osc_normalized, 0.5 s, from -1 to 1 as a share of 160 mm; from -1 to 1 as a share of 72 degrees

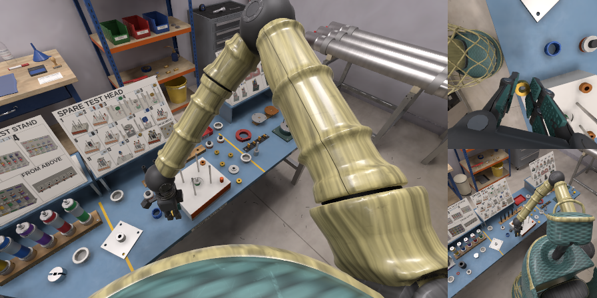R 518 62 136, 1 0 -100, 99 -13 1, 25. Head -16 48. Camera 126 -22 885, 64 -19 -74, -28 -96 0

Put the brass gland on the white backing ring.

[0.350, -0.266, 0.551, 0.000, 0.000, 0.000, 0.73, 0.000, 0.000]
